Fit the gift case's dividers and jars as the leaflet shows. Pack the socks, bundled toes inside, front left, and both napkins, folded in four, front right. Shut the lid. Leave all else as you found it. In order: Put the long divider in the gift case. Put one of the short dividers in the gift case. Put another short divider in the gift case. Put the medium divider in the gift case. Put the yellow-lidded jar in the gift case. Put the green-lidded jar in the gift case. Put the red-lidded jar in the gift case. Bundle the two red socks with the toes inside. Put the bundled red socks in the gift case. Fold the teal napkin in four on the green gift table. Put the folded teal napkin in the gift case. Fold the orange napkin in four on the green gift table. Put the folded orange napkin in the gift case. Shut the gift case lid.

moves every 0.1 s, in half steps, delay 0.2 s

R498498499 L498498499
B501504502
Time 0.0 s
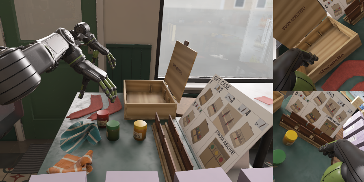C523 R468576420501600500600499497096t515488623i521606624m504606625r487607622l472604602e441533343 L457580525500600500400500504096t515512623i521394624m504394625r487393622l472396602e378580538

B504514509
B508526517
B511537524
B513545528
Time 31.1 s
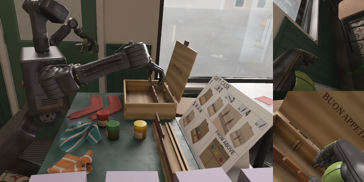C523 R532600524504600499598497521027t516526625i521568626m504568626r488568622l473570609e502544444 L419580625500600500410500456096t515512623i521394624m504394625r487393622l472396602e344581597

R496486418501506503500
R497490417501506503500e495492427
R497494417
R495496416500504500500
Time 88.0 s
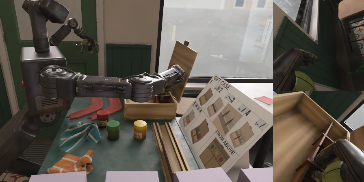C523 R540619517494600507480491598000t516539624i524554625m506552625r490543556l478541551e508572429 L419581625500600500410500456096t515512623i521394624m504394625r487393622l472396602e344581597

hold
R499498497
hold
hold
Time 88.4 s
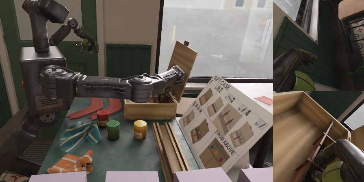C523 R540620517494600508480491598000t515539624i524554625m506552625r490543556l478541551e508572429 L419581625500600500410500456096t515512623i521394624m504394625r487393622l472396602e344581597

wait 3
Rt505533484m499483489
Rt502517494i498491497m499491496
Rt501500500i500501500m501500500
Rt500498500i500502500m501502500
Rt500496499i500504499m500504499
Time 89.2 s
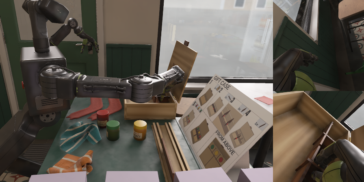C523 R540619517494600507480491598001t515538624i524555625m505553625r490543556l478541551e508572429 L419581625500600500410500456096t515512623i521394624m504394625r487393622l472396602e344581597

Rt500489500i500511500m500513500r500498502l500499501
Rt500488500i500513500m500515500r500499504l500499503
Rt500493500i500508500m500510500r500497505l501498507
Rt500498500i500503500r500499506
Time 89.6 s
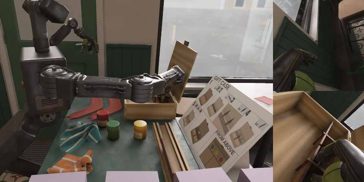C523 R540620517494600507480492598018t515530624i524563625m506562625r490542557l478541551e508572429 L419581625500600500410500456096t515512623i521394624m504394625r487393622l472396602e344581597

Rl500500503
Rr500501503l500500502
Rr500500502l500500502
Rr500500502
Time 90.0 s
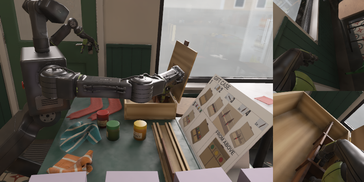C523 R540620517494600507480492598029t515525624i524569625m506569625r490540563l478539558e508572429 L419581625500600500410500456096t515512623i521394624m504394625r487393622l472396602e344581597

hold
Rr500500501
hold
R499492497 L504498498
R499480497 L514498500
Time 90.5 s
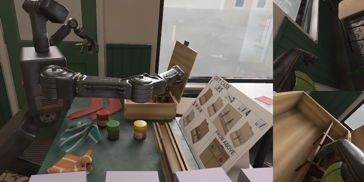C523 R540620517494600507480491598029t515525624i524569625m506569625r490540566l478539559e508572429 L419581625500600500410500456096t515512623i521394624m504394625r487393622l472396602e344581597

R499462497 L531498501500498500500
R498444496 L547498502500496500500
R492436487500504500500 L557500504501496498500
R485436476498510499500 L566500505501496498500
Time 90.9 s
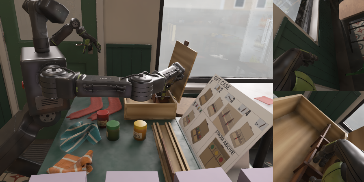C523 R540614517494600507480491598029t515525624i524569625m506569625r490540566l478539559e508571429 L424581626500600499411499455096t515512623i521394624m504394625r487393622l472396602e344578598

R476442460497516498500e494460443 L569500504501494498500
R467452445497522498500e488462423 L569498504501494498500
R459458435496526499500e480464413 L569500504501494498500
R457462434496526499500e475466417 L570500503
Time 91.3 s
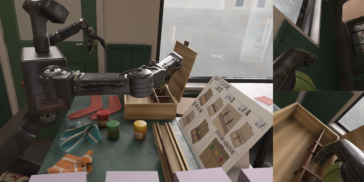C523 R536601510496600506489494599029t515525624i524569625m506569625r490540566l478539559e507563421 L439582627500600500412499452096t515512623i521394624m504394625r487393622l472396602e349565601

R456462436496526499500 L567500496501494498500
R458462437495528497500 L561500487501492498500
R459464435494528498500 L554500473501492498500
R458464437496526499500 L546498458501490498500
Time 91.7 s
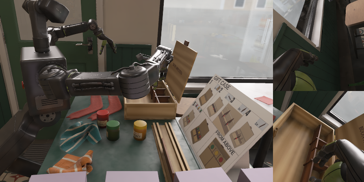C523 R527593496498600504510497599029t515525624i524569625m506569625r490540566l478539559e502556402 L454582628500600500415500448096t515512623i521394624m504394625r487393622l472396602e358551602

R458466437497528501500 L539498447501490498500e533474497
R458470437497528501500 L535500439500488500500e534474496
R457474438497528501500 L534500436500488500500e536468492
R456476440499528502500 L534498436500488500500e540466490
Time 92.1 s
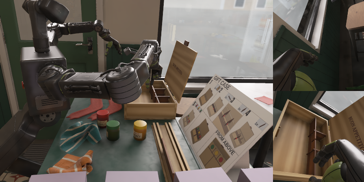C523 R519586482500600501531499595029t515525624i524569625m506569625r490540566l478539559e494553388 L464583618500600500419500442096t515512623i521394624m504394625r487393622l472396602e367543601

R456476440499528502500 L533498438500488500500
R457474438500530500500 L534500436500488500500
R458476439500530500500 L533500435500488500500
R456476440499528502500 L532500437501488498500
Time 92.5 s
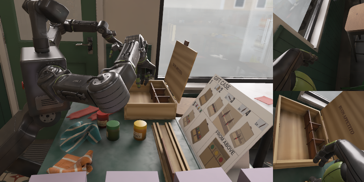C523 R509581468500600500551500586029t515525624i524569625m506569625r490540566l478539559e485554376 L472583605500600500425500434096t515512623i521394624m504394625r487393622l472396602e375536599

R458476444499526502500 L532498440501488498500
R462478449499524502500 L529498445498490499500
R469484460497520501500 L523500458498492499500
R479488474497514501500 L515500474500494500500
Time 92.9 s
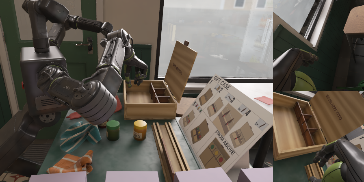C523 R500576456500600501569499573029t515525624i524569625m506569625r490540566l478539559e477557368 L479583591500600501431501428096t515512623i521394624m504394625r487393622l472396602e387527594

R489492488499506502500 L506500487
R495496497
L500498500
hold
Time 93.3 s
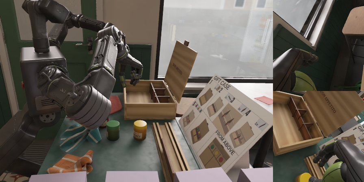C523 R496574450500600500575500566029t515525624i524569625m506569625r490540566l478539559e474559365 L482584586500600501434500425096t515512623i521394624m504394625r487393622l472396602e393524591

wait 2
L497498501
R498498503
L497496501
hold
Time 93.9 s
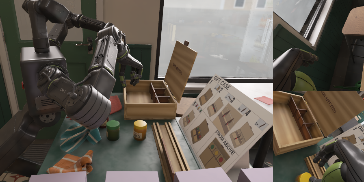C523 R496574450500600500575500567029t515525624i524569625m506569625r490540566l478539559e474559365 L482584586500600500434500425096t515512623i521394624m504394625r487393622l472396602e393524591

L497498501
hold
B500500499
B500499493
B499497483
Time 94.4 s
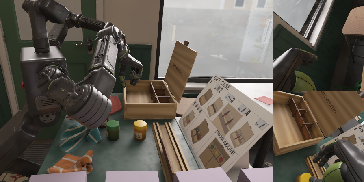C523 R496574451500600500575500567029t515525624i524569625m506569625r490540566l478539559e474559365 L482583586500600501433500425096t515512623i521394624m504394625r487393622l472396602e393524591

R498498499 B498495471
B498493460
B498492450
B497490442
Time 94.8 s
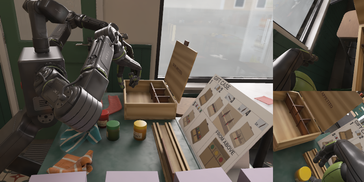C523 R495574443500600500579500562029t515525624i524569625m506569625r490540566l478539559e469559360 L489583578500600500429500430096t515512623i521394624m504394625r487393622l472396602e398524590

B496489435
B496488429
B496488425
B496488424
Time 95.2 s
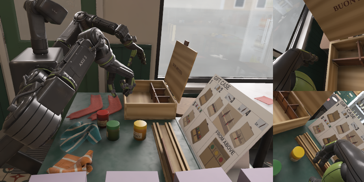C523 R488574420500600500589500546029t515525624i524569625m506569625r490540566l478539559e448559345 L508583554500600500417500444096t515512623i521394624m504394625r487393622l472396602e419524583

B495487423
B496488426
B496488429
B496489434
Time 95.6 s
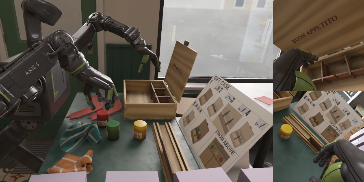C523 R473574394500600500597500524029t515525624i524569625m506569625r490540566l478539559e417559330 L524583520500600501406500465096t515512623i521394624m504394625r487393622l472396602e444524568

B497490440
B497492449
B498493458
B498495468
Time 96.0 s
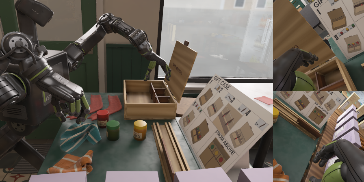C523 R456574375500600500600500504029t515525624i524569625m506569625r490540566l478539559e388559323 L530583489500600501401500484096t515512623i521394624m504394625r487393622l472396602e463524551

B499496479
B500498491
hold
hold
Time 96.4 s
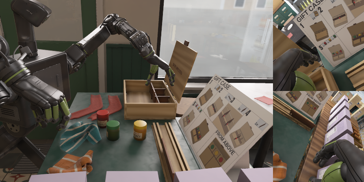C523 R448574368500600500600500496029t515525624i524569625m506569625r490540566l478539559e373559322 L531583475500600501400500493096t515512623i521394624m504394625r487393622l472396602e471524541

hold
hold
hold
hold
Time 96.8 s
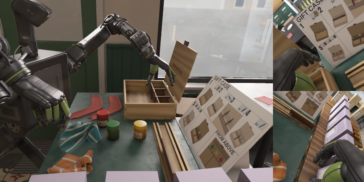C523 R448574368500600500600500496029t515525624i524569625m506569625r490540566l478539559e373559322 L532583475500600500400500493096t515512623i521394624m504394625r487393622l472396602e471524541

hold
Li501500500m501500500r500516501l500505502
Li502500500r500543492l502529507
Li502500500m502500500r502561465l506557491
Lr503546448l507557463
Ll504530455
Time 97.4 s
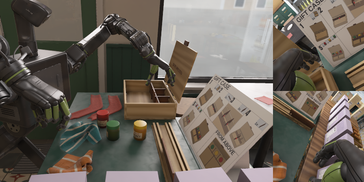C523 R448574368500600500600500496029t515525624i524569625m506569625r490540566l478539559e373559322 L532583475500600500400500493096t515512623i522395624m505394625r487415621l472407607e471524541

Lr501503482l500506469
Ll500500491
Lt500497501i500504501m500504500r500499496l501500496
L492496505t500488501i500515501m500512500
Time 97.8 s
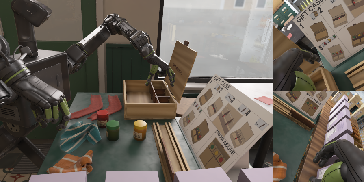C523 R448574368500600500600500496029t515525624i524569625m506569625r490540566l478539559e373559322 L532583475500600500400500493096t515512623i523394624m506394625r490461570l478461564e471524541

L482492510m500512500l500499498
L465486518t500488500i501511500m500512500
L449480527t500489500i501511500m500512500
L438476533t500487500i500512500m500512500
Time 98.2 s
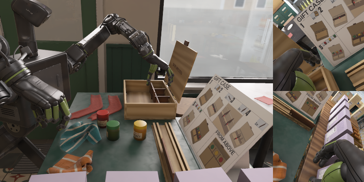C523 R448574368500600500600500496029t515525624i524569625m506569625r490540566l478539559e373559322 L530583476500600500400500493081t515502625i523408626m506404625r490460566l479461560e470524542

L431474536t500487500i500511500m500512500
L433474533t500489500i500510500m500512500
L440476530t500490500i500505500m500505500e467512540
L454482523t500498500i500504500m500505500e478514531
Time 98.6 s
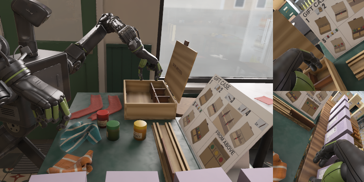C523 R448574368500600500600500496029t515525624i524569625m506569625r490540566l478539559e372559322 L517578482501600500400501493052t515487624i524422626m506419625r490460566l479461560e462524551

L471488515t500497500
L486494507t500497499i500504499m500503499l500500499
Lt500498500i500501500m500501500
hold
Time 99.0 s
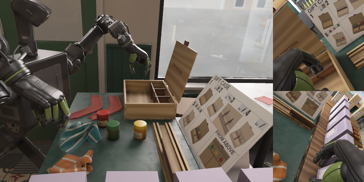C523 R448574368500600500600500496029t515525624i524569625m506569625r490540566l478539559e372559322 L507574487501600500400501493037t515480624i524428626m506427625r490460566l479461560e456526558

Li500499500l501500500
hold
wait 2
L501498503497498501500
L502496508497496501500
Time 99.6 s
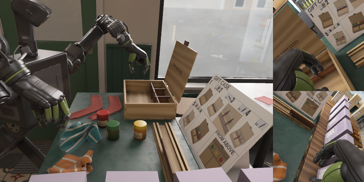C523 R448574368500600500600500496029t515525624i524569625m506569625r490540566l478539559e372559322 L506574487500600500400500493034t515478624i524429625m506428625r490460566l479461559e456526559

L505496518498494499500
L506496523496490499500e486506515
L506496530494488498500e481508519
L508494536494486498500e479510522
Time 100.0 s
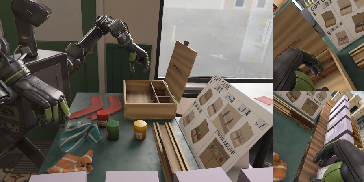C523 R448574368500600500600500496029t515525624i524569625m506569625r490540566l478539559e372559322 L507573490500600499401500489034t515478624i524429625m506428625r490460566l479461559e456527560

L507496540491484499500e478516524
L508498546488482500500e475522527
L509500549487480501500e476526530
L508502550486480503500e476532530
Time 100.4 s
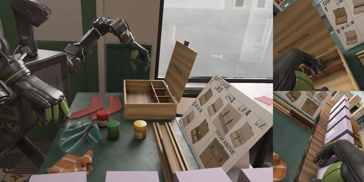C523 R448574368500600500600500496029t515525624i524569625m506569625r490540566l478539559e373559322 L509573498502600492403500478034t515478624i524429625m506428625r490460566l479461559e451530565

L506508549484480502500e475538531
L504512548482480502500e476542530
L504516545481480504500e480548527
L505522539480480506500e485554526
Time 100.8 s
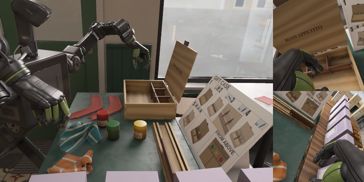C523 R448574368500600500600500496029t515525624i524569625m506569625r490540566l478539559e372559322 L510574508502598480407495463034t515478624i524429625m506428625r490460566l479461559e445537571

L505528529480482506500e489558524
L506532520478486507500e495560518
L508536510477488509500e503564514
L511536498475492510500e514572507
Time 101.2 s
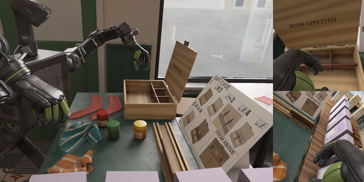C523 R448574368500600500600500496029t515525624i524569625m506569625r490540566l478539559e372559322 L511578515502594467413486453034t515478624i524429625m506428625r490460566l479461559e442549577

L511538483475496510500e523568501
L514538468476500511500e532566492
L515534455479504510500e543564485
L518530440482508510500e551558476
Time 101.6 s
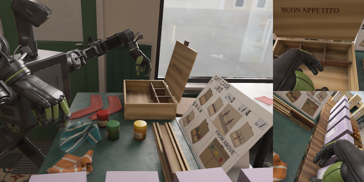C523 R448574369500600500600500496029t515525624i524569625m506569625r490540566l478539559e373559322 L513587513497585447418468453034t515478624i524429625m506428625r490460566l479461559e444565579

L516522427485514509500e560548467
L512516415487516508500e564540460
L509512406490518508500e569528452
L507504402494520506500e570512448
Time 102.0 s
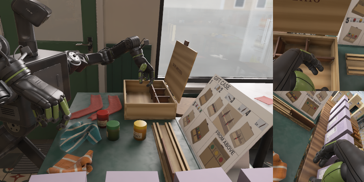C523 R448574369500600500600500496029t515525624i524569625m506569625r490540566l478539559e372559322 L516593498486577437417456465034t515478624i524429625m506428625r490460566l479461559e455578574

L501498400499522502500e569502442
L495492401504524498500e565490440
L492490402507524497500e563476436
L489488407510522495500e558464437
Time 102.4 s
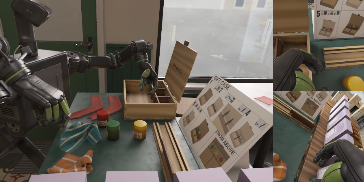C523 R448574368500600500600500496029t515525624i524569625m506569625r490540566l478539559e373559322 L517594477474574438414453480034t515478624i524429625m506428625r490460566l479461559e471581562

L485484414514520493500e553454434
L484484425517518489500e544450436
Re500500500 L484484432519516486500e536442437
L486486441521514485500e529436438
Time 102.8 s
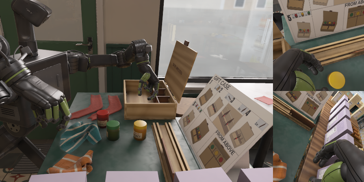C523 R448574368500600500600500496029t515525624i524569625m506569625r490540566l478539559e372559322 L514591457467581451410458490034t515478624i524429625m506428625r490460566l479461559e484574548

L488484449521512485500e521438442
L490484457523510484500e514434442
L493486467521508483500e506434451
L495484475521506483500e500438457
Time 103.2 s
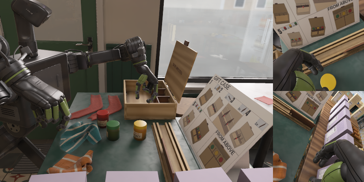C523 R448574368500600500600500496029t515525624i524569625m506569625r490540566l478539559e373559322 L512589445473591469405470494034t515478624i524429625m506428625r490460566l479461559e491561534

L498484482519504481500e496442459
L502484487518502483500e492446464
L503484492517500485500e490450467
L503486495515500484500e488456471
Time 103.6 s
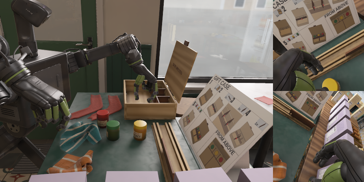C523 R448574368500600500600500496029t515525624i524569625m506569625r490540566l478539559e373559322 L511587440483597483402482494034t515478624i524429625m506428625r490460566l479461559e491547524

L504486498512500486500e489464476
L503486499509500489500e489470481
L503488502508498491500e491476485
L503492502507498493500e494484487
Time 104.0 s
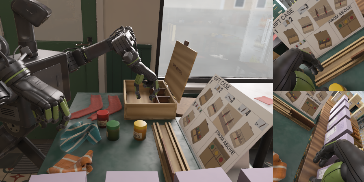C523 R448574368500600500600500496029t515525624i524569625m506569625r490540566l478539559e373559322 L513584439495600496400495493034t515478624i524429625m506428625r490460566l479461559e489537517

L502494501e495488492
L499496502501500498500
hold
hold
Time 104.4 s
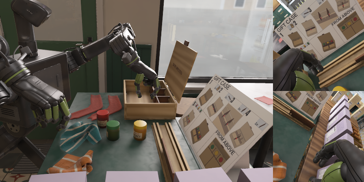C523 R448574368500600500600500496029t515525624i524569625m506569625r490540566l478539559e373559322 L514583439500600500400500492034t515478624i524429625m506428625r490460566l479461559e487533514

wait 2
L504502493
L510506480
L515512462
L521516447
